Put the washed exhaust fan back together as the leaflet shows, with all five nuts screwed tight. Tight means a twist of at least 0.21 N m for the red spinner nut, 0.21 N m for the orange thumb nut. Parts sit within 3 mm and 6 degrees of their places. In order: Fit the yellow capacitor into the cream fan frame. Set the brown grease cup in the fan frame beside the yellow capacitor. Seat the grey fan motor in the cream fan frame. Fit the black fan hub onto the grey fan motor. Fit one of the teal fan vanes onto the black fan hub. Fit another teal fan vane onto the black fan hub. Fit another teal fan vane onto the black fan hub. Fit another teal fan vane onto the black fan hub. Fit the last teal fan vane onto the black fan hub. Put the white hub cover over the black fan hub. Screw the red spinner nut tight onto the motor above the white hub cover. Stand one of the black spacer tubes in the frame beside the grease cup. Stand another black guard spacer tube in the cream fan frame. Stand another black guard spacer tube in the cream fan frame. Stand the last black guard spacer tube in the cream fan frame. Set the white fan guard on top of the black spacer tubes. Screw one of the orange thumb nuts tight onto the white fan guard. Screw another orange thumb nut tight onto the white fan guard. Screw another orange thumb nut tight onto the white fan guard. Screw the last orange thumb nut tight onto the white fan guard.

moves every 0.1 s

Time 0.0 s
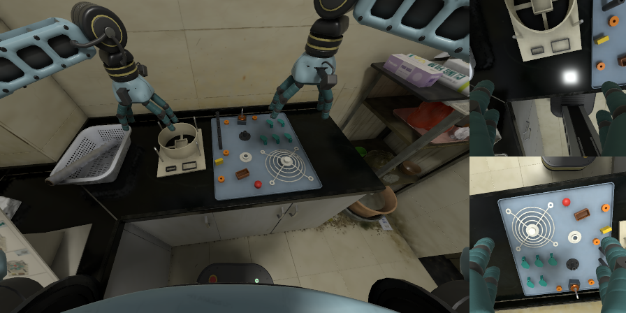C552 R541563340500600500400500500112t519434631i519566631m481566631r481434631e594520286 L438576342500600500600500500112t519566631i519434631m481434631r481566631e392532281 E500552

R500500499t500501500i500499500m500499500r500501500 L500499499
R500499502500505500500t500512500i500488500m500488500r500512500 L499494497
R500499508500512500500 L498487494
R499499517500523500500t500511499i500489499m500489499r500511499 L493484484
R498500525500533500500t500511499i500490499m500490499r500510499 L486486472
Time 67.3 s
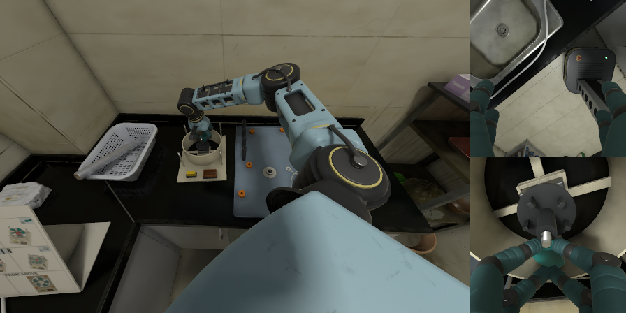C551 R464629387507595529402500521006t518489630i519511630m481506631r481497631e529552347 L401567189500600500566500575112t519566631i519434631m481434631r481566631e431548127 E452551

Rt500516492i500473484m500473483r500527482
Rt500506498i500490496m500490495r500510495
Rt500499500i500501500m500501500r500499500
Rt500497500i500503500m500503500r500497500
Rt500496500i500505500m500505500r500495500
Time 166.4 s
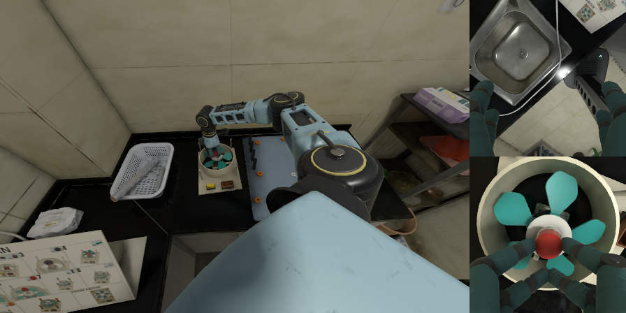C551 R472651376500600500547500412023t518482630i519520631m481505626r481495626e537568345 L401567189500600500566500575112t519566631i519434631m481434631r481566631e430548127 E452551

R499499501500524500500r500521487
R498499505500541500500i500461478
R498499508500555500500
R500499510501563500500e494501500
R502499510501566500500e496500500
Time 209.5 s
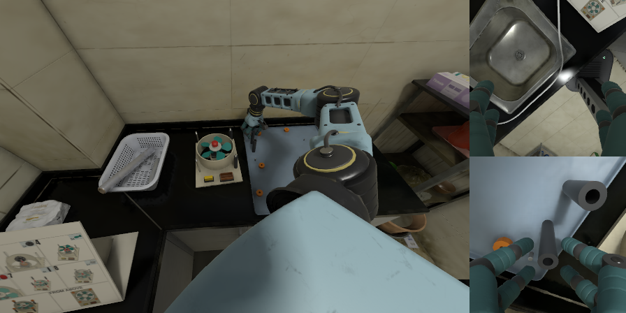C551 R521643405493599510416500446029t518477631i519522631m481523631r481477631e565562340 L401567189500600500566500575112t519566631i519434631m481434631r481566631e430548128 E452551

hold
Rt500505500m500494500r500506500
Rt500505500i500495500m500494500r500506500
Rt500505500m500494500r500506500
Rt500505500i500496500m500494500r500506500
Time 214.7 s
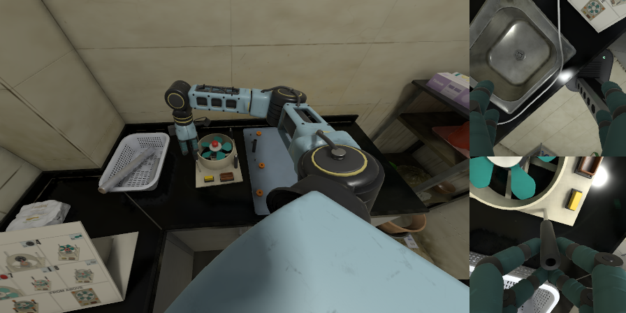C551 R455618352492599490545495411010t518488630i519514631m481505630r481495630e535566346 L401567189500600500566500575112t519566631i519434631m481434631r481566631e431548128 E452551

hold
hold
R501500500
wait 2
R501502500
R501504499
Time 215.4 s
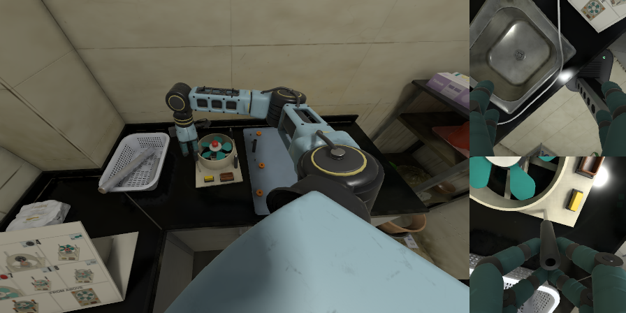C551 R455619352492599490545495411010t518488630i519514631m481505630r481495630e535566346 L401567189500600500566500575112t519566631i519434631m481434631r481566631e431548128 E452551

R501509499
R501513499
R501516500
R501518500
R501520500
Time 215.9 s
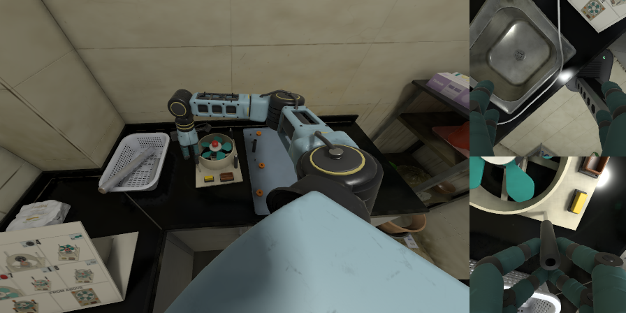C551 R455624352492599490545495411010t518488630i519514631m481505630r481495630e535568345 L401567189500600500566500575112t519566631i519434631m481434631r481566631e431548128 E452551

R501524499e498504499
R501526499e498504499
R501526500e498507498
R501526500t500521490
R501525500
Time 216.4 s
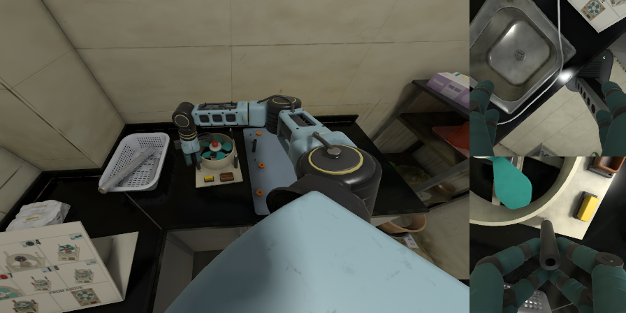C551 R455636352492599490545495411010t518488630i519514631m481505630r481495630e534571345 L401567189500600500566500575112t519566631i519434631m481434631r481566631e431548128 E452551

R501520499
R501514499
R501507499
hold
hold
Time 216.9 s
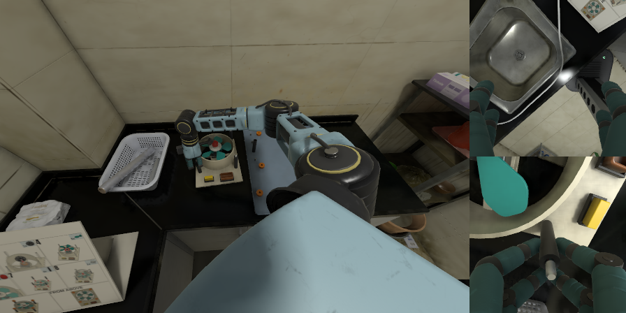C551 R455642352492599490545495411010t518488630i519514630m481505630r481495630e533573344 L401567189500600500566500575112t519566631i519434631m481434631r481566631e430548128 E452551

Rt500511495i500480490m500483490r500517490
Rt500501500i500501500m500499500r500499500
Rt500498500i500502500m500502500r500498500
Rt500496500i500504500m500504500r500496500
Rt500490500i500509500m500514500r500487500
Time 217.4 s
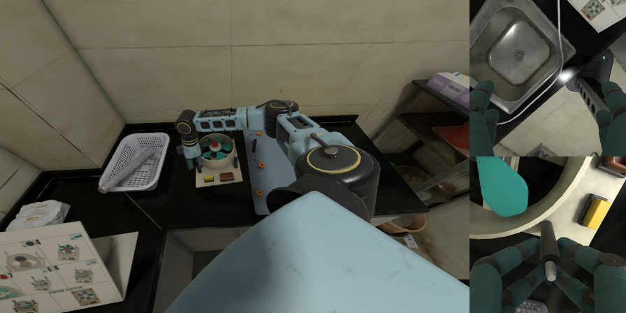C551 R455642352492599490545495411017t518484630i519518631m481508630r481491630e533573344 L401567189500600500566500575112t519566631i519434631m481434631r481566631e430548128 E452551

Rt500489500i500510500m500514500r500486500
Rt500495500i500504500
Rm500506500r500494500
R501494500i500498500
R502484501
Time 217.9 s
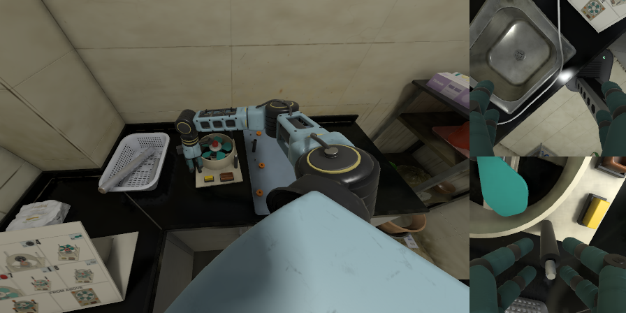C551 R455641352492599490545495411030t518477630i519523631m481522631r481478631e534573344 L401567189500600500566500575112t519566631i519434631m481434631r481566631e431548128 E452551

R509472504500502501500
R522463511499505502500
R539462519499509503500
R554465527499512504500
R565471533499515505500
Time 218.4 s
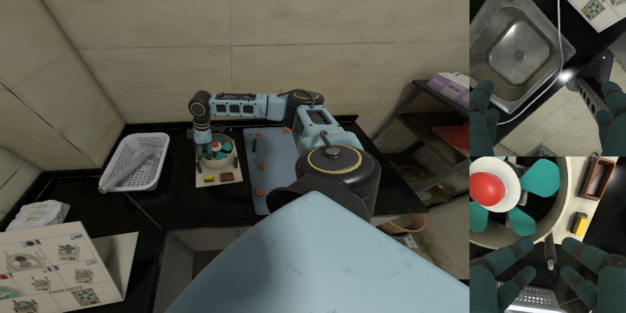C551 R466628358488599491537496407029t518477630i519523631m481522631r481478631e547567345 L401567189500600500566500575112t519566631i519434631m481434631r481566631e431548128 E452551

R571478536499516505500
R573485537500517505500
R574491537500517504500
R573496537501517504500
R573501537501517504500
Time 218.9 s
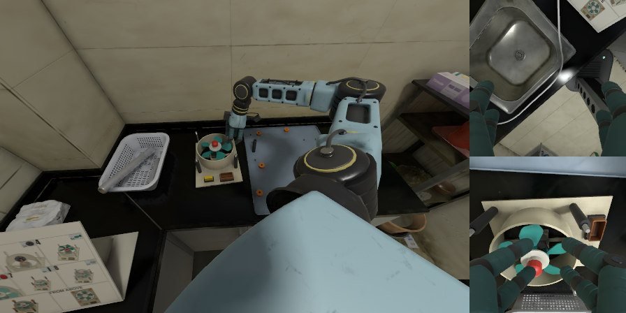C551 R499622376477597496510498401029t518477630i519523631m481522631r481478631e572555337 L401567189500600500566500575112t519566631i519434631m481434631r481566631e430548128 E452551

R568508534501515504500
R558515529501513504500
R542521520501510503500
R525523511
R511520504
